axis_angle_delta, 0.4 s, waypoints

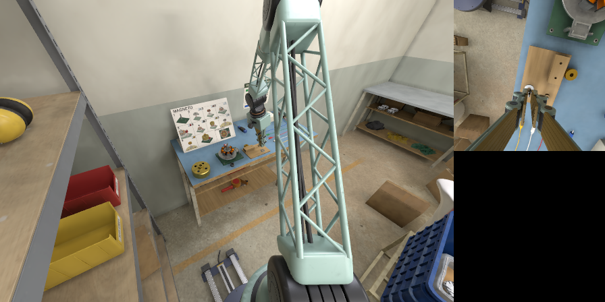R 713 -468 80, -2 -27 -96, 100 8 -4, 8. Base. Camera 54 169 745, 67 -37 -64, -49 -87 0

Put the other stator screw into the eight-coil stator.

position: 3.1 7.9 2.1; rotation: 0.98 0.13 0.12 26.5; gripper: 0.5
base: 0.0 0.0 0.0
